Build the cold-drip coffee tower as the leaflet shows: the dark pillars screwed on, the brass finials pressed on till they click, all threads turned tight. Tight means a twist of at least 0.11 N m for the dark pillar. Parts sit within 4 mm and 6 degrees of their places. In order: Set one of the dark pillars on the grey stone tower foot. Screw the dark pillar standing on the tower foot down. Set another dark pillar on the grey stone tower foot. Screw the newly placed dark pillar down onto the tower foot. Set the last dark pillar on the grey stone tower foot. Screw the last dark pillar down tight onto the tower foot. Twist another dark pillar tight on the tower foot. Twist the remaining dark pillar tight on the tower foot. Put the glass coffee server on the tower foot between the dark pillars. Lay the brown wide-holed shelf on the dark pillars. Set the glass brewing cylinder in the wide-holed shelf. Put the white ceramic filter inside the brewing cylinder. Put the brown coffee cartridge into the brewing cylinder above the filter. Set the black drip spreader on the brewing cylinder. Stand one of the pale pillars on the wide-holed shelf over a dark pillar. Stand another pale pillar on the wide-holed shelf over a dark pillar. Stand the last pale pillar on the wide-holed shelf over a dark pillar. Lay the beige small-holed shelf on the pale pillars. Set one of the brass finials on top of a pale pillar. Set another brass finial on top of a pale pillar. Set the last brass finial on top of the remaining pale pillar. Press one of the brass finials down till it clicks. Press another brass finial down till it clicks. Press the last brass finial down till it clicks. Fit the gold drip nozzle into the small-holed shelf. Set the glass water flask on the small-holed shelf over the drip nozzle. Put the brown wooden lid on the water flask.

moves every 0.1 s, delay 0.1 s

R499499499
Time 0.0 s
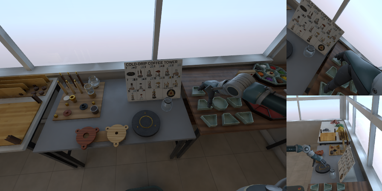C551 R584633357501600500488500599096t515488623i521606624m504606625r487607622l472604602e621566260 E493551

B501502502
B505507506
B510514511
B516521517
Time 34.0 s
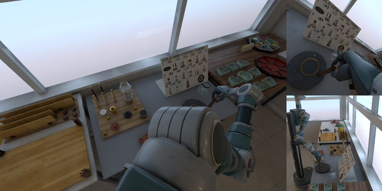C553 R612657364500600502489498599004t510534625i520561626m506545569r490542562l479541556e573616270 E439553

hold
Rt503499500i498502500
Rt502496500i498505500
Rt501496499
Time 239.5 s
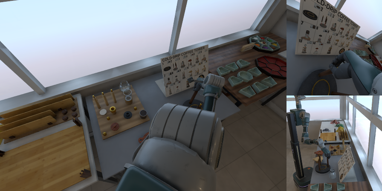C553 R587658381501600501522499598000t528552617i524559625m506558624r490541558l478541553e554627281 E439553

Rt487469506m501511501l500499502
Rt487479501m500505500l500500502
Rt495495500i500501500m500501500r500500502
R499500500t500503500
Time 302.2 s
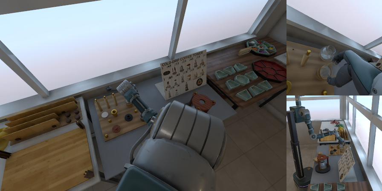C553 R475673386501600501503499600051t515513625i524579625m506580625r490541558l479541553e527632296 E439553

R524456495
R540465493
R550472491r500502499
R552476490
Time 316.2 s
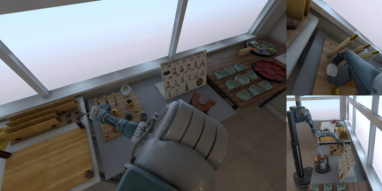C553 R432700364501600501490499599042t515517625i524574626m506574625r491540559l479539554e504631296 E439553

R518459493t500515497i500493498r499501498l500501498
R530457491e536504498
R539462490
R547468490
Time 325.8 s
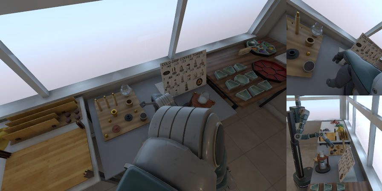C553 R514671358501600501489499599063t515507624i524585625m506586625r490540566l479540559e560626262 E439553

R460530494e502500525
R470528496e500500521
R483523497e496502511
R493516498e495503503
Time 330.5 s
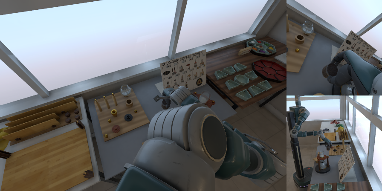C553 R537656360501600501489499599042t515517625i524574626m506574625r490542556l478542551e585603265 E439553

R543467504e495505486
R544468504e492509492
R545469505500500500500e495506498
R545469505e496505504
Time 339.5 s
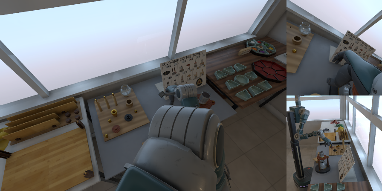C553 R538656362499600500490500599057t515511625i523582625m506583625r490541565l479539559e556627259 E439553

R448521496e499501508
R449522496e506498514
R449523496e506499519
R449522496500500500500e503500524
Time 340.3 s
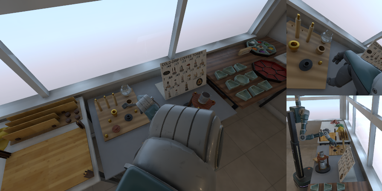C553 R494675360501600501489499599057t515511625i523582625m506583625r490541565l479539559e553630272 E439553

R456528495e475508517
R467526497e479506511
R481523498e484504504
R492516498
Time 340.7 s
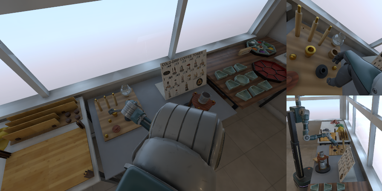C553 R476688358501600501489499599057t515511625i523582625m506583625r490541565l479539559e541633278 E439553

hold
hold
hold
hold
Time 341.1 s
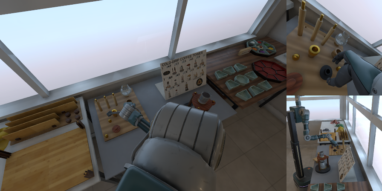C553 R475691358500600501489499599057t515511625i523582625m506583625r490541565l479539559e540634278 E439553

hold
R502500498
hold
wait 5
R500503499t500505500i501495500m500495500
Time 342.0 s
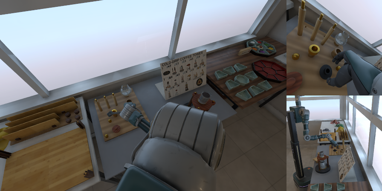C553 R475691358500600501489499599057t515511625i523582625m506583625r490541565l479539559e540634278 E439553

R499508499
R498515498i500495500m500495500
R499518498t500504500i500495500m500495500e499500505
R499516499t500504500i500495500m500495500e501499507
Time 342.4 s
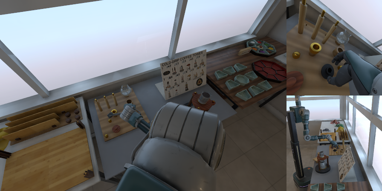C553 R475695358500600501489499599047t515515625i524577625m506578625r490541565l479539559e539634278 E439553

R500511500t500504500i500495500m500495500e500499505
R500506499t500505500i500495500m500495500
Rt500505500i500495500m500495500
Rt500505500i500495500m500495500
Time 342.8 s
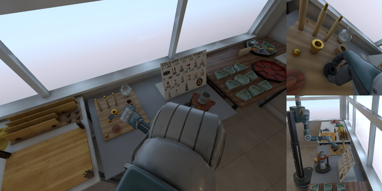C553 R475700358500600501489499599036t515520625i524571625m506571625r490541565l479539559e539634279 E439553

Rt500506500i500495500m500495500
Rt500505500i500495500m500495500
Rt500506500i500495500m500495500
Rt500506500i500495500m500495500
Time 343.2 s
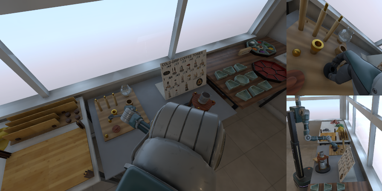C553 R475700358500600501489499599024t515526625i524565625m506565625r490541565l479539559e539634279 E439553

Rt500501500i500499500m500495500
Rt500506498i499498499m500498499
Rt501512496i499495498m500496497r500500498l500500498
Rr500500497
Rl501500497
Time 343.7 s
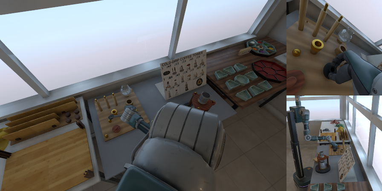C553 R475700358500600501489499599021t515528625i524564625m506563625r490541565l479539559e539634279 E439553

R500499499r500500497l501501497
Rr500500497
Rl500500498
Ri499494498m500495498r500500497l500500498
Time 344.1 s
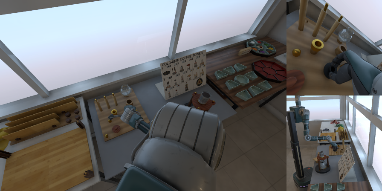C553 R475700358500600501489499599020t515529624i524564625m506564625r490541561l479540555e539634279 E439553

R500498499t501511497l500500498
R501491499m500494498r500501497l500501498
R504482499t501512497l500501498
R515473500
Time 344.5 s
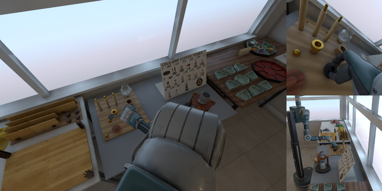C553 R475697358500600501489499599020t515529624i524563625m506563625r490541558l479540553e541633279 E439553

R528467501r500501499l500501499
R539466503i498493498l500501499
R544467503t501513496m500494498r499501499
R546469503t501514496r499501499
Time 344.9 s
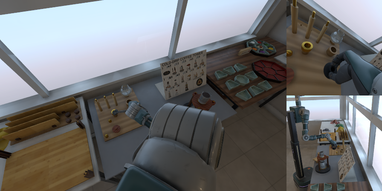C553 R487684359500600501489499599020t515529624i524563625m506563625r490542557l478541551e555628278 E439553

R547470502e542476499
R547470502e541474498
R547470503e538472496
R547471503e536470495
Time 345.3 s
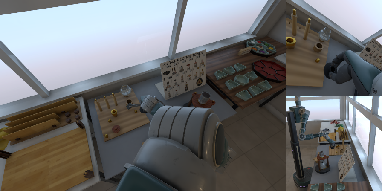C553 R504673360500600501489499599020t515529624i524564625m506563625r490543556l478542551e568620277 E439553

R548471503500501499500e534468494
R548472503e532466492
R547472503e524472486
R546472503e512486478
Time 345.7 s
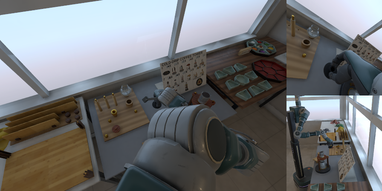C553 R524661361501600501489499599020t515529624i524564625m506563625r490543556l478542551e582607273 E439553

R547472503e502498474
R547473503e497504477
R547474503e494506482
R547475503500500500500e491509488
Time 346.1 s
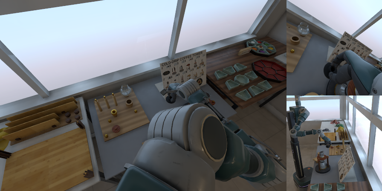C553 R545649363501600501489499599020t515529624i524564625m506563625r490543556l478542551e584604263 E439553

R548475503e494506494
R548476503e497504499
R549477503e502499503
R549479503e502500507
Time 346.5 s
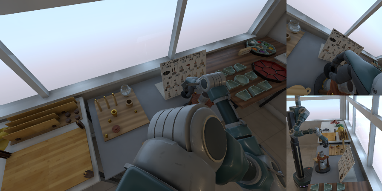C553 R568637364500600501489499599020t515529624i524564625m506563625r490543556l478542551e582606260 E439553

R550482503e505496509
R547491503
R543501502
R527511501
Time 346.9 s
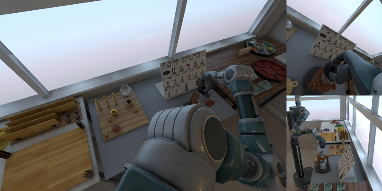C553 R587631366500600500489500599020t515529624i524564625m506563625r490543556l478542551e584604262 E439553

R511515500
R500511500
hold
hold
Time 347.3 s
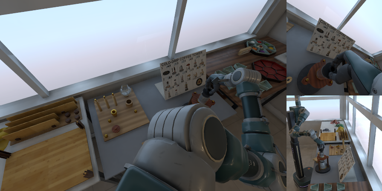C553 R594636366501600500489500599020t515529624i524564625m506563625r490543556l478542551e584604262 E439553

R499500499
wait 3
Rt500513497m500493497
hold
hold
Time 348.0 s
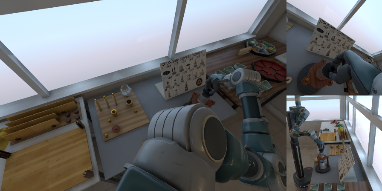C553 R595636366501600500489500599020t515529624i524564625m506563625r490543556l478542551e584604262 E439553

hold
hold
R497499500
hold
hold
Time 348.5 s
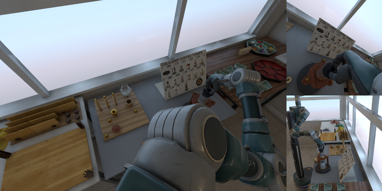C553 R594636366501600500489500599020t515529624i524563625m506563625r490543556l478542551e584604262 E439553

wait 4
R498500499
R498502499500500501500
R497503499
R498503500499500501500
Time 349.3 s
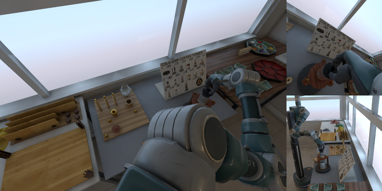C553 R594637366500600500489500599020t515529624i524563625m506563625r490543556l478542551e584604262 E439553

R498503500499500501500
R498504500
R498504499
R498504499t502514496i499493498
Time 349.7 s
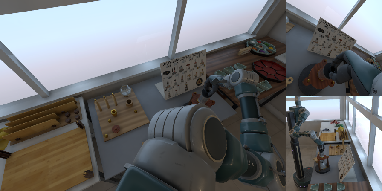C553 R594639366499600499489501599020t515529624i524563625m506563625r490543556l478542551e583605262 E439553

R499504499
R499504500
R498504500
R498503500
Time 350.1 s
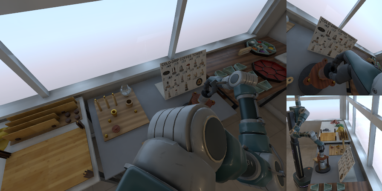C553 R594641366499600499489501599019t515529624i524563625m506563625r490543556l478542551e583606262 E439553

R499502499
R499502499
R499499500
hold
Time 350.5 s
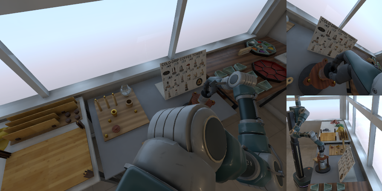C553 R594641366499600500489500599019t515529624i524563625m506563625r490543556l478542551e583606263 E439553

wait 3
R498500499
Rt501508498i499496499m500496499
Rt500501500i500499500m500499500
R499500499t500499500i500501500m500501500
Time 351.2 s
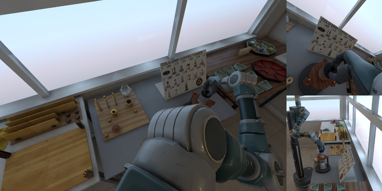C553 R594641366499600500489500599020t515528624i524564625m506563625r490543556l478542551e582606262 E439553

Rt500499500i500502500m500502500
Rt500498500i500502500m500502500
Rt500498500i500503500m500503500
Rt500493500i500507500m500508500r500499502l500499502
Rt500494500r500499504l500499503
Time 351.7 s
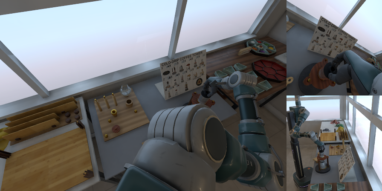C553 R594641366499600499489501599026t515525624i524567625m506566625r490543556l478542551e582606262 E439553

Rt500496500r501497505l501497504
Rr500499506l501499505
R498496499r500500504
R498488500r500500504l500500503
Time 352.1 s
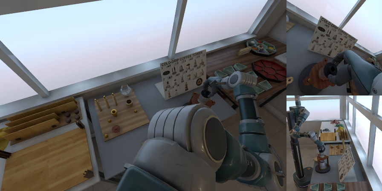C553 R594641366499600499489501599037t515520624i524573625m506573625r490540562l479539556e582606262 E439553

R491483501r500500502
R474484503500499500500r500500502l500500502
R458489505
R448495507r500500501l501500501
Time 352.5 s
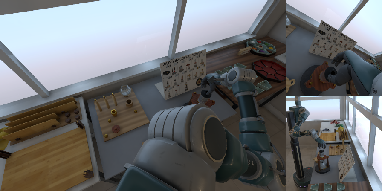C553 R584635367499600500489500599037t515520624i524573625m506573625r490541565l478539559e583605263 E439553

R444500508
R444503508500499500500
R444505507
R445506506500499500500
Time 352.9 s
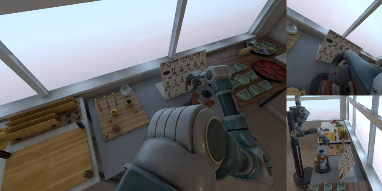C553 R565636370499600500488500599037t515520624i524573625m506573625r490541566l479539559e580609266 E439553

R444505507
R444506507500499499500
R444507507
R445507507501499500500
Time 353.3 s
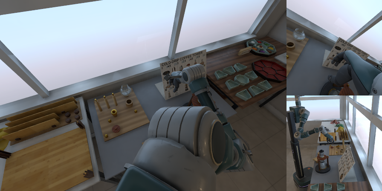C553 R542638373500600500487500599037t515520624i524573625m506573625r490541566l479539559e575615274 E439553

R445507507501499500500
R445507506500499500500
R445508506500498500500
R445508507
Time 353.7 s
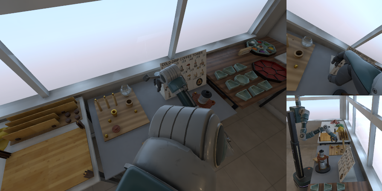C553 R516642377500600501485499599037t515520624i524573625m506573625r490541566l479539559e563621287 E439553

R445509507
R445508506500499500500
R446509506
R446509506501499500500
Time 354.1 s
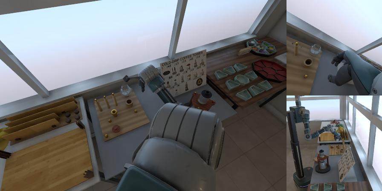C553 R496645380500600501484500599037t515520624i524573625m506573625r490541566l479539559e554625294 E439553

R446510506
R446510505501499500500
R446511505500499500500
R447512505500499500500
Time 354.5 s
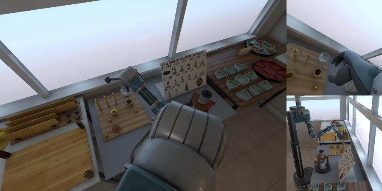C553 R471651383501600501483499599037t515520624i524573625m506573625r490541566l479539559e533628304 E439553

R449514505
R454518505501499500500
R462520503
R477519501
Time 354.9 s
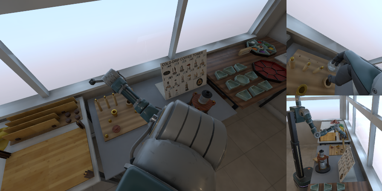C553 R453657386502600501482499598037t515520624i524573625m506573625r490541566l479539559e521628307 E439553

R490515500
R498508499
R500501499
hold
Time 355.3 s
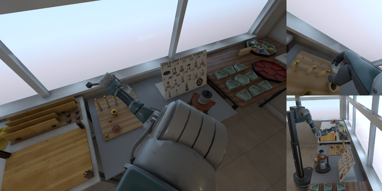C553 R449663386501600501482499598037t515520624i524573625m506573625r490541566l479539559e516628307 E439553

hold
hold
hold
R502499498
R503499498
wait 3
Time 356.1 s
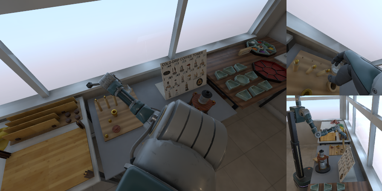C553 R450663386501600502482499598037t515520624i524573625m506573625r490541566l479539559e516628307 E439553

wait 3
R500505499t500505500i500495500m500496500
R500513499
R500522498t500505500i500495500m500496500
R500526498t500505500i500495500m500496500
R500524498t500504500i500495500m500496500
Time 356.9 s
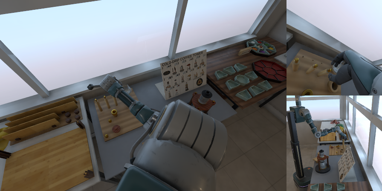C553 R449668386501600502482499598029t515525624i524568625m506569625r490541566l479539559e516628306 E439553

R500518499t500504500i500495500m500496500
R501509499t500505500i500495500m500496500
Ri500495500m500496500
Rt500505500i500495500m500496500
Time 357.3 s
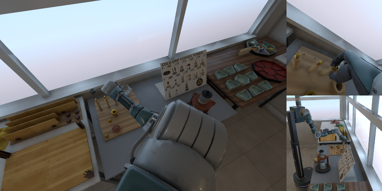C553 R449676386501600501482499598019t515530625i524562625m506565625r490541566l479539559e515629305 E439553

Rt499500500i499499500m500496500
Rm500496500
Rt500505499i499496499m500499500
Rt501513496i499493498m500498498r500500498l500500498
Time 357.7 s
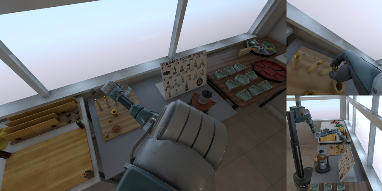C553 R449676386501600502482499598015t515530625i524560626m506561625r490541566l479539559e515629305 E439553

Rt502516495i499492498m500497498r500500497
Rm500496498l501500497
Rt502513496m500495498r500500497
Ri498492497r500500497l501501497
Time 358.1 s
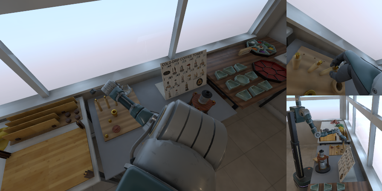C553 R449676386501600502482499598012t515533624i524560626m506561625r490541563l479539557e515629305 E439553

Rm500494497
R500498498t502513496i498491497r500500497l500500498
R500491498t502514496l500500498
R501481499m500494498r500501497l500500498
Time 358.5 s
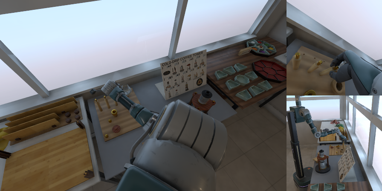C553 R449675386501600502482499598012t515533624i524559626m506561625r490540560l479540554e516629305 E439553

R506467501l500501498
R512457501t502515495r500501498
R523455501l500501499e519494511
R533458502t502517495i498490497m500493497r499501499l500501499
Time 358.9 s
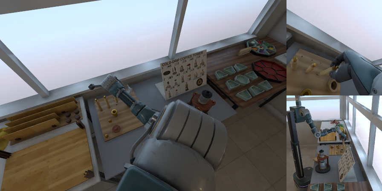C553 R452664387501600502482498598012t515533624i524559626m506561625r490541557l479540552e518628306 E439553

R542463502500501500500m500492497
R545467501l500501499
R547470499t502517494i498490496r500501499
R549472498
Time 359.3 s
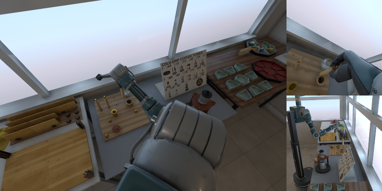C553 R468648388501600502483498599012t515533625i524559626m506561625r490542557l478542551e530626308 E439553

R550474498499501500500
R551475498
R551476497
R551476495500501499500
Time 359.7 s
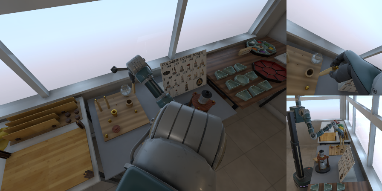C553 R488637387501600501484499599012t515533624i524559626m506561625r490543556l478542551e543624306 E439553

R551477495
R551478495
R552479494500501500500
R552479493
